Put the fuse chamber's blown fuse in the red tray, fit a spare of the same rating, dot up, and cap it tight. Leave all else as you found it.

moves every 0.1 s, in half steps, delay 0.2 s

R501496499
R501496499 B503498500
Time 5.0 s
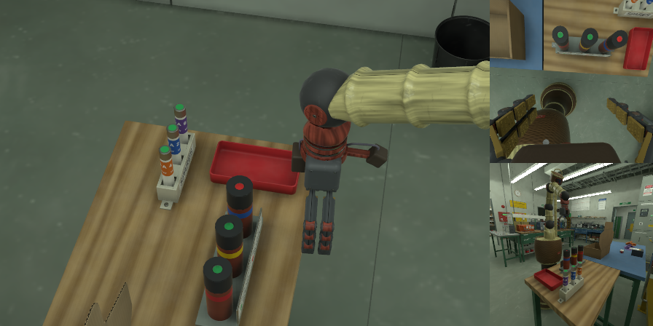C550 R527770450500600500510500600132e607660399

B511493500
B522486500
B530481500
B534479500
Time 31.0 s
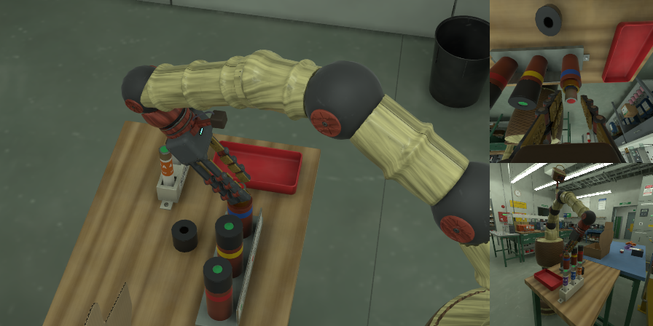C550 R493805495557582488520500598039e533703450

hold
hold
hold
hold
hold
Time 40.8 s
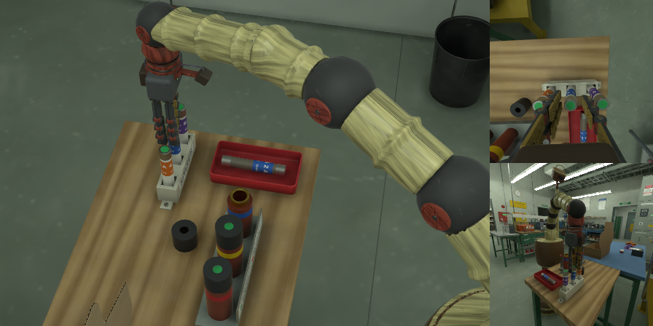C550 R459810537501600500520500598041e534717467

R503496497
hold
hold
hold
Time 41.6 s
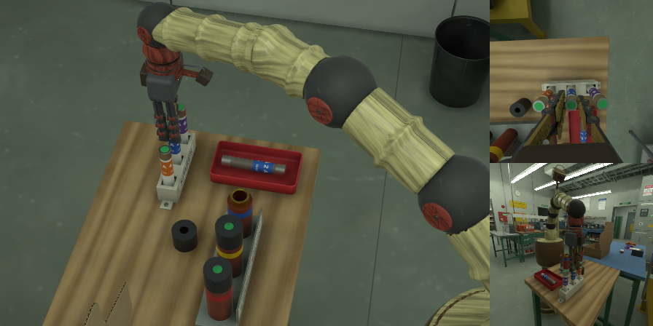C550 R459810536500600500520500598024e535717467

hold
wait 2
R503472497
R503444497
R502406496
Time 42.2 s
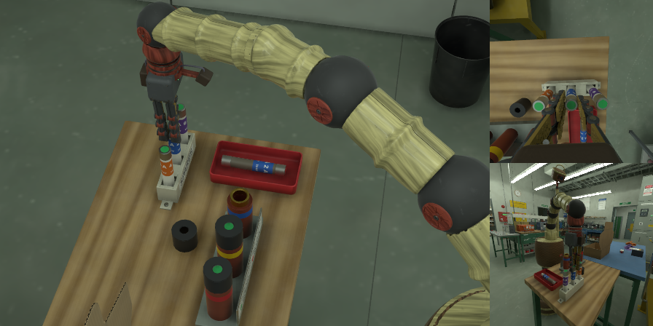C550 R459810536500600500520500598023e535717467

R507388490
R516380479
R532390464
R549412442
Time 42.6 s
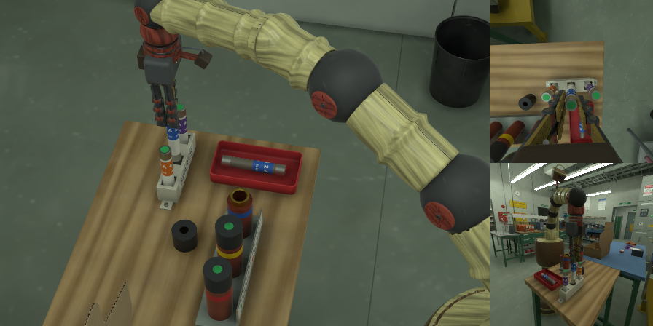C550 R459796536500600500520500598023e536711465

R562430426
R571456412
R574472410
R576488408
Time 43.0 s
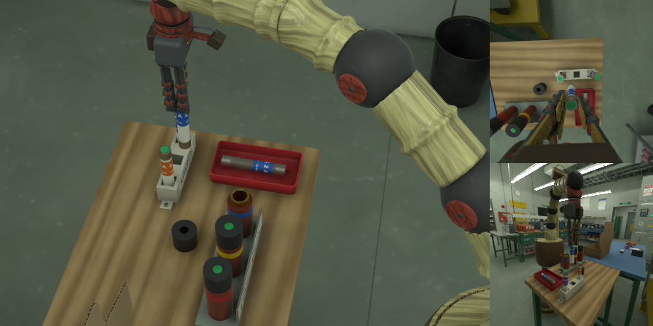C550 R467778526499600501520499598023e546693456

R575492411
R574494412
R570494419
R557494435
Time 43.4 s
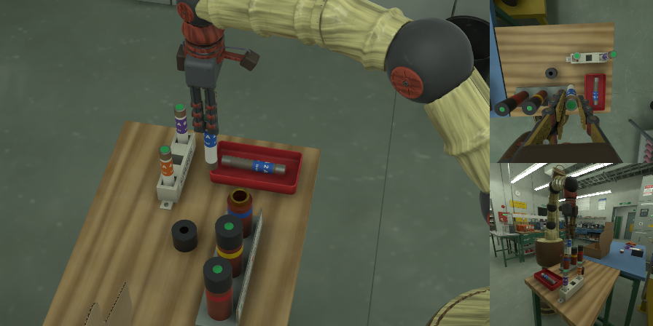C550 R482775508499600501520499598023e559677442

R538496456
R517498478
R506498492
R503496497499500499500
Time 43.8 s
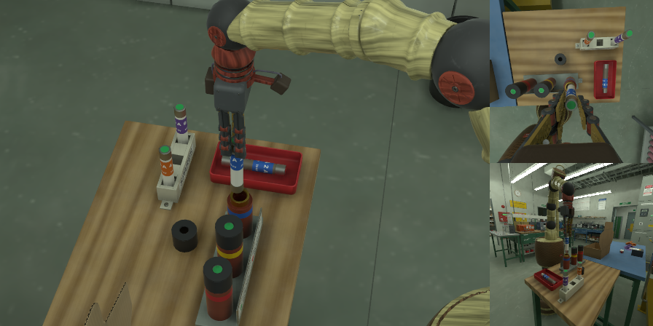C550 R493775495499600501520499598023e569670432

hold
hold
R503504497
R503516500
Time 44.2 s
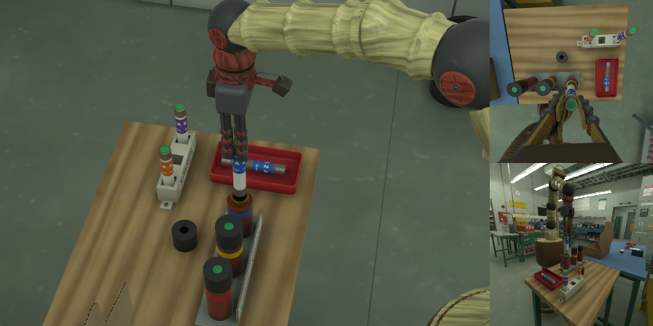C550 R494775494500600500520500598023e569670432

R503528500
R503534500
R503552497
R503568497
